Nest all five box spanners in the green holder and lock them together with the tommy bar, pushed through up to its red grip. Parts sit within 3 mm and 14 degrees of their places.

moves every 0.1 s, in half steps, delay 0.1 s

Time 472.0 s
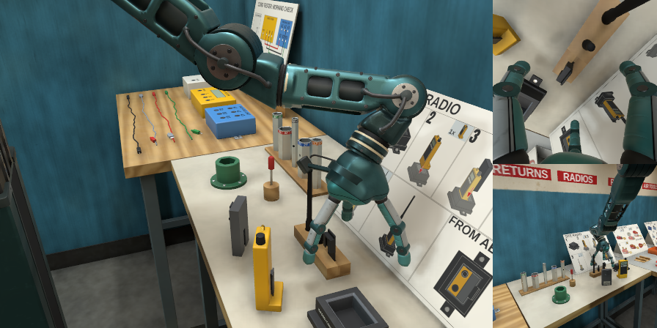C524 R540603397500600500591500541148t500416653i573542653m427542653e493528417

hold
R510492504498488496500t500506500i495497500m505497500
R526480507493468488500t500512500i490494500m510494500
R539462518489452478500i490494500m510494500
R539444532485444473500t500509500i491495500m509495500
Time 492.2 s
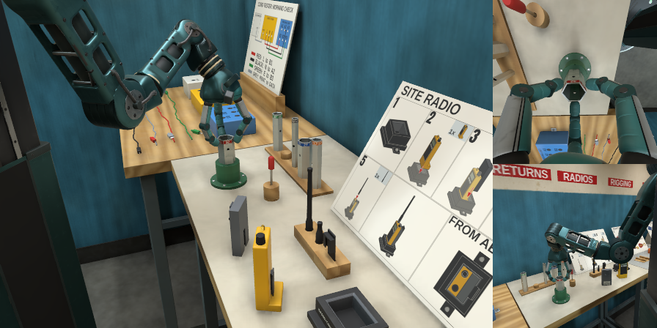C524 R484589488502600499404502526042t500470652i525514652m474515652e439550436

R500452500m499500500
R500458500
R500474500
hold
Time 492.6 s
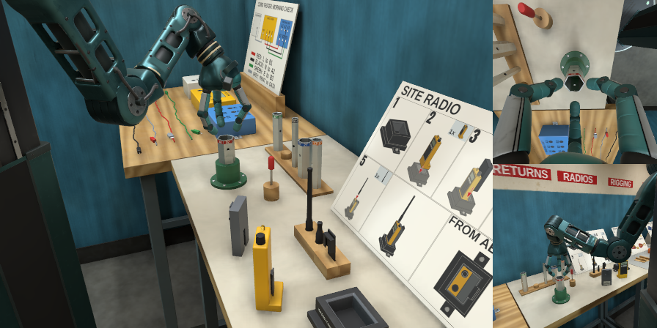C524 R484580488502600500404502526044t500469652i526515652m474515652e440549438

hold
hold
B505500500
B517500500
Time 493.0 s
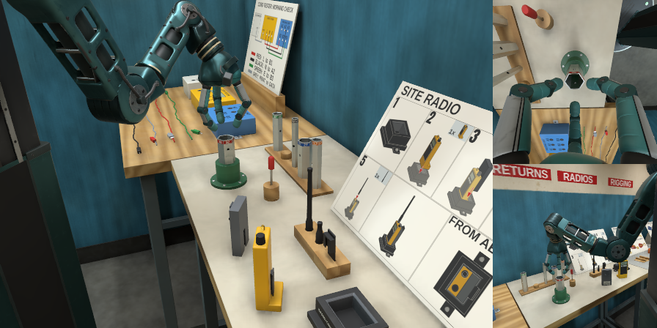C524 R484579488502600499404502526044t500469652i526515652m474515652e441548438

R502500498 B533500500
B543500500
B542500500
B532500500
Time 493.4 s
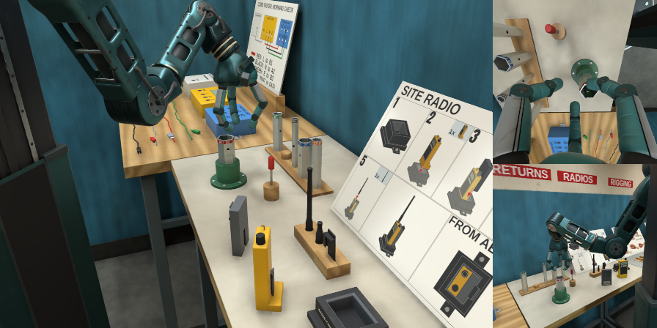C524 R496579483502600499404502526044t500469652i526515652m474515652e451548434

hold
hold
hold
hold
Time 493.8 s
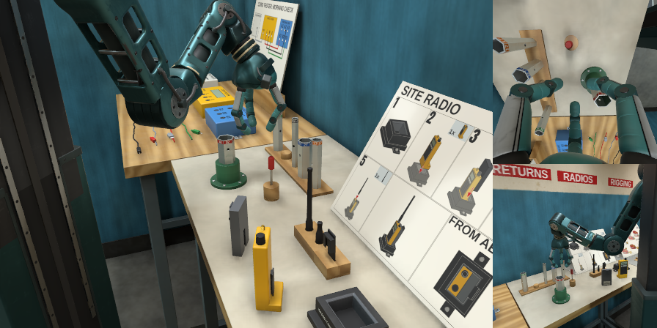C524 R502579481501600500404501526044t500469652i526515652m474515652e459548431

hold
hold
hold
hold
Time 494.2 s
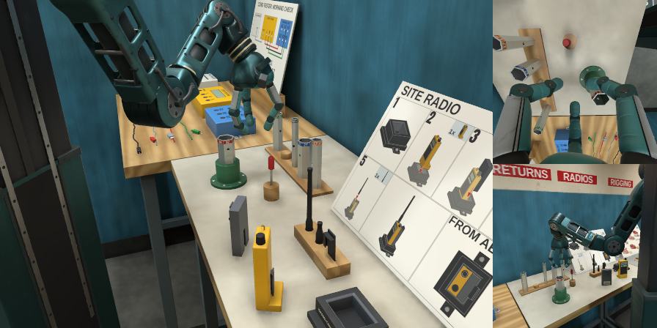C524 R502579481502600500404502526044t500469652i526515652m474515652e458548431

hold
R528502507500516500500
R571506511500534502500
R609508515502546504500
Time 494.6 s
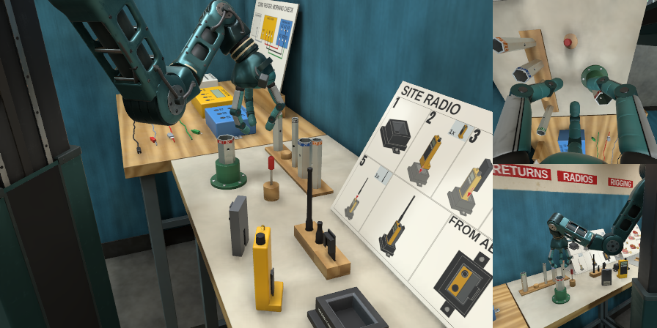C524 R505579482502600499406502533044t500469652i526515652m474515652e459548432

R621510519502548502500
R607516521500542500500
R581524520500530498500
R545532514
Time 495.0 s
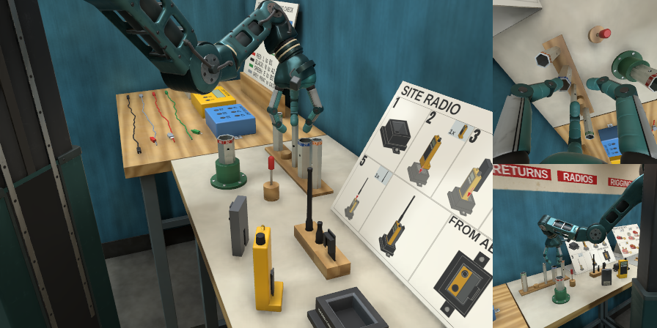C524 R527582485499600499420500560044t500469652i526515652m474515652e474537442

R516536505
R502526502
hold
hold
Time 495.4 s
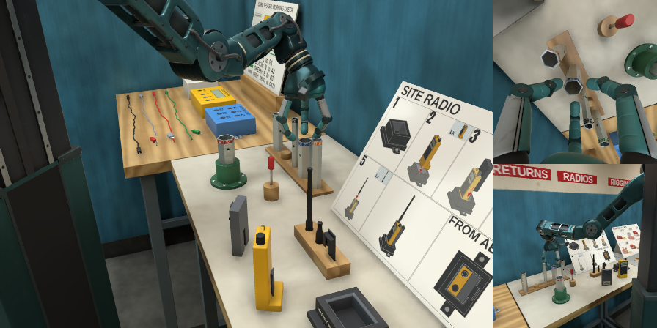C524 R531588487500600500422500563044t500469652i526515652m474515652e478532445

R498500500
hold
hold
hold
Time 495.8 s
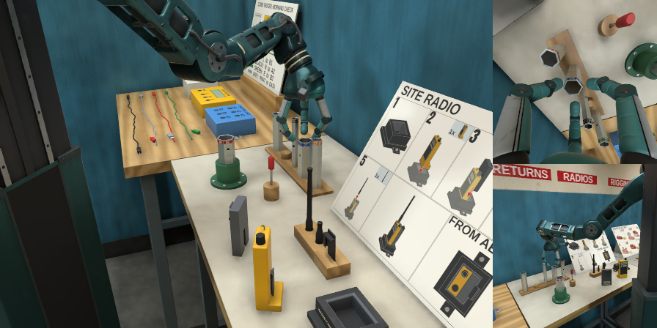C524 R531588487500600500422500563044t500469652i526515652m474515652e478532445

R502510498500502500500t500502500i499499500m502499500
R504520498t500504500i497498500m504498500
R504520498
R502514500t500504500i497498500m504498500
Rt500504500i497498500m504498500
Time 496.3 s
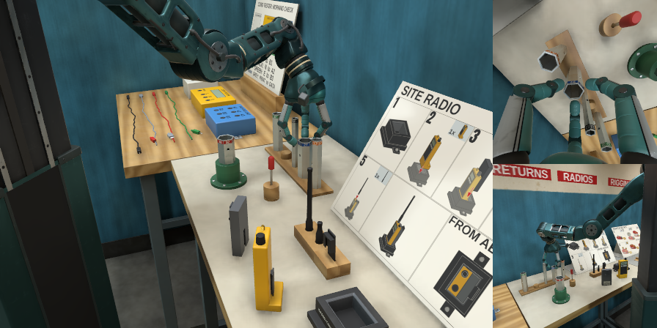C524 R531591486500600500423500563040t500472652i525514652m476514652e478532445

Rt500504500
R500500500t500504500i497498500m504498500
Rt500504500i497498500m504498500
Rt500499500m499500500
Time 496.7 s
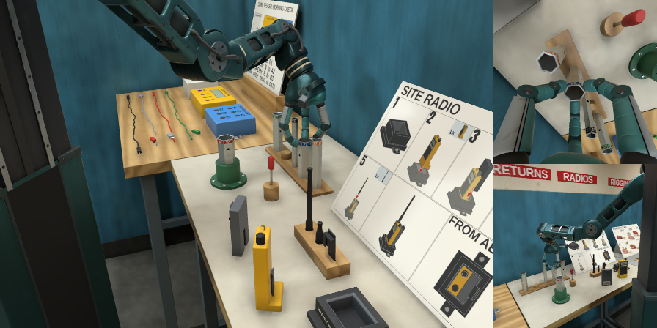C524 R532592486500600500423500563031t500477652i521512652m480512652e478532445

Rt500501500i501500501m501500500
R498496500t500507497i493496497m508495496
R498472498500498500500t500512495i488493494m515491493
R492446500500494502500t500512495i486492493
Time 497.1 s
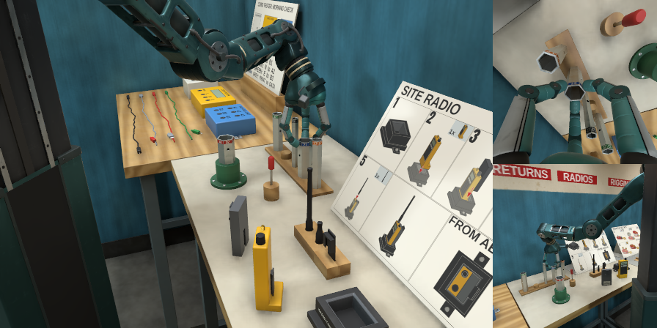C524 R532592486500600500423500563029t500477652i520512652m480511652e478532445

R468424503500474506500m514492493
R438418507498450508500t500511495i486492493m515491493
R414420506500430508500t500513494i484491492m517490491
R402428506502422506500t500515494i482490491m518489490
